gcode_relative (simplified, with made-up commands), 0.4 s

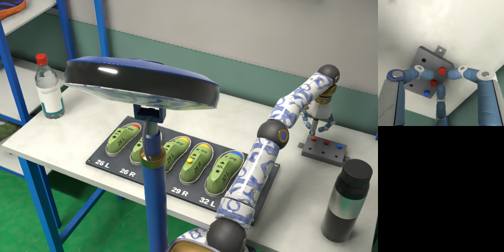R 667 -115 68, -1 0 -100, 100 0 -1, 30, tips 0 -23 132, 20 11 132, -20 11 133. Base. Camera -655 -212 1156, 69 32 -65, 42 -91 1

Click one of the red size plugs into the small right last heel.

G91 G1 X3.1 Y-3.5 Z-3.5 A0.0 B0.0 C0.0 S29.3
